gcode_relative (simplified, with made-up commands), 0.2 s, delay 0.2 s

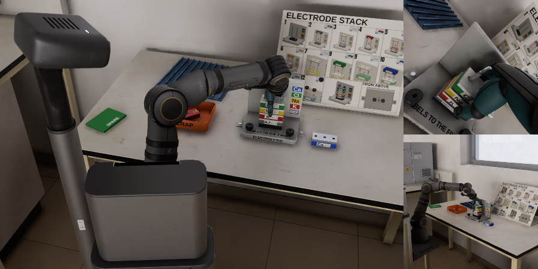R 391 -328 83, 0 -1 -100, 95 -30 0, 48, tips 12 9 105, 18 69 106, 4 69 105. Base. Camera -731 -79 843, 79 -2 -61, -4 -100 -1

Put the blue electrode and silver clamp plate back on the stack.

G91 G1 X-1.0 Y-1.2 Z35.2
M100 (thumb) 0.0 1.0 0.0
M100 (index) 0.0 -1.1 0.0
